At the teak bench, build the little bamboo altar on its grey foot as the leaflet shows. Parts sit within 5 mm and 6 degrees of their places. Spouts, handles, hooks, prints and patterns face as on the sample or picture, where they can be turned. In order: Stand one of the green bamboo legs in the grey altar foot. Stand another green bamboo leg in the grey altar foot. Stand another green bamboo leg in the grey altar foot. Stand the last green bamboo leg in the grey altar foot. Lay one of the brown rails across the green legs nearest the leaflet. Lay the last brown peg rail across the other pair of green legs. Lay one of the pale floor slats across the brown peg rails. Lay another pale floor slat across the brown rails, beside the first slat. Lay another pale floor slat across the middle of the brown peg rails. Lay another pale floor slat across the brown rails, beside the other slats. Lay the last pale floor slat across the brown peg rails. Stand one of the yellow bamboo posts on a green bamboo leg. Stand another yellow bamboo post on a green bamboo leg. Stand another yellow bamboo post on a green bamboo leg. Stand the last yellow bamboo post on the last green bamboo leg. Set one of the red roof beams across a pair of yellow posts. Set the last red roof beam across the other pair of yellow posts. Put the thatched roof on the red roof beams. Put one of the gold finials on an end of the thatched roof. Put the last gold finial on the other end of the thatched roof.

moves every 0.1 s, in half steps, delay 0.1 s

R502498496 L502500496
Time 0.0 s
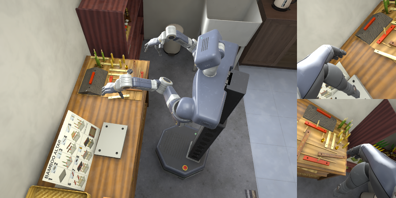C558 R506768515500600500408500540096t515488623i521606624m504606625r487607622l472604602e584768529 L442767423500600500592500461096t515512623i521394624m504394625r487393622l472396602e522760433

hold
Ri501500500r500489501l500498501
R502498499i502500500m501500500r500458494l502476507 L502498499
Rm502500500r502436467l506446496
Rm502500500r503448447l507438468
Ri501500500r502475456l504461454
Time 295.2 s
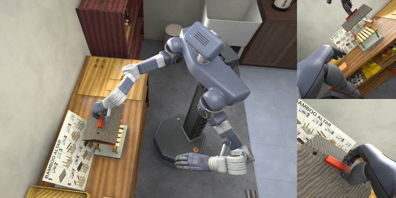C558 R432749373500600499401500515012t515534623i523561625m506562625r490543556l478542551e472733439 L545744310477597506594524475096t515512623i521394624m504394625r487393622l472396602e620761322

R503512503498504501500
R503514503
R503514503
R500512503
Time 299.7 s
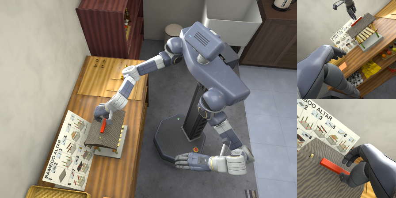C558 R432759376499600497402500518025t515527624i524566625m506567625r490541563l478540556e471742443 L545744310477597506594524475096t515512623i521394624m504394625r487393622l472396602e620761322

R503488606491512502500m500501500r500500502e470524582
R504506614489514502500e474530597
R505518612486514502500r500500502l501500501e480530611
R507524611483514505500e489528618
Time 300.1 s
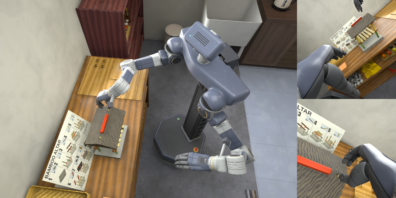C558 R433758398496599490404499528026t515526625i524567625m506568625r490541565l478540558e466746460 L545744310477597506594524475096t515512623i521394624m504394625r487393622l472396602e620761322

R507528608480514504500e499524629
R507530608478514506500r500499500l500499501e511514637
R507532608478516506500e523504639
R507534608480516507500e539504639
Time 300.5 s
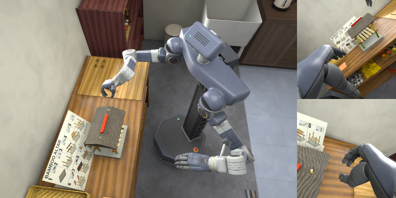C558 R435764420489596476407499538026t515526625i524567625m506568625r490540566l479539559e466751488 L545744310477597506594524475096t515512623i521394624m504394625r487393622l472396602e620761322

R506536607484516506500e553522621
R506538604487516503500e564540601
R506540601494518502500e568542587
R505540600500518500500
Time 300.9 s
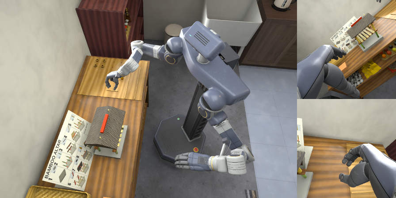C558 R437772442481592467413500549026t515526625i524567625m506568625r490540566l479539560e479756514 L545744310477597506594524475096t515512623i521394624m504394625r487393622l472396602e620761322

R503540598506516498500
R503542598510516494500e562518552
R504542595515518490500e551508543
R504544595518516487500e545500533
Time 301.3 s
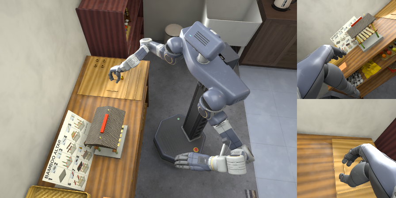C558 R438781464480594474420500560026t515526625i524567625m506568625r490540566l479539560e494762528 L545744310477597506594524475096t515512623i521394624m504394625r487393622l472396602e620761322

R502546594519516486500e542496533
R501548592521516484500e535498525
R502550591518516484500e535498522
R504554590517514486500e538498522
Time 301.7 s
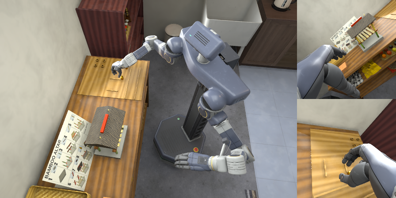C558 R439792484490599489427500569026t515526625i524567625m506568625r490540566l479539560e504763535 L545744310477597506594524475096t515512623i521394624m504394625r487393622l472396602e620761322

R503558588514514488500e541502520
R502562584511514491500e543510516
R503570577508512493500e542514511
R503576567505510496500e539518505
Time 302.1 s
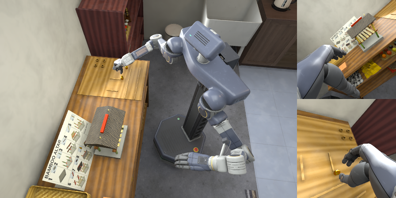C558 R441805503498600498435500576026t515526625i524567625m506568625r490540566l479539560e513763539 L545744310477597506594524475096t515512623i521394624m504394625r487393622l472396602e620761322

R502574541503508497500e527522498
R502564517e515522492
R503544503500502500500
R503522500
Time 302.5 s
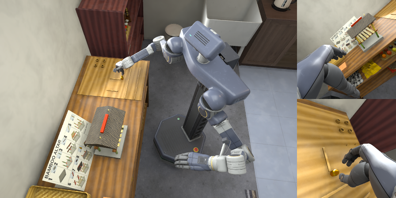C558 R441821511500600500439500579026t515526625i524567625m506568625r490540566l479539560e520768539 L545744310477597506594524475096t515512623i521394624m504394625r487393622l472396602e620761322

R501506502
hold
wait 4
R502500499
hold
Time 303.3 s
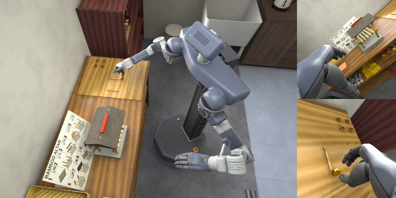C558 R441822511500600500439500579026t515526625i524567625m506568625r490540566l479539560e520769538 L545744310477597506594524475096t515512623i521394624m504394625r487393622l472396602e620761322

hold
hold
R503504500
R504512502
R505522503
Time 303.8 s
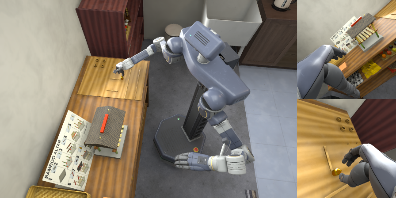C558 R441823510500600500439500579026t515526625i524567625m506568625r490540566l479539560e520769538 L545744310477597506594524475096t515512623i521394624m504394625r487393622l472396602e620761322

R504532502
R503532500
R503528503
R501520502
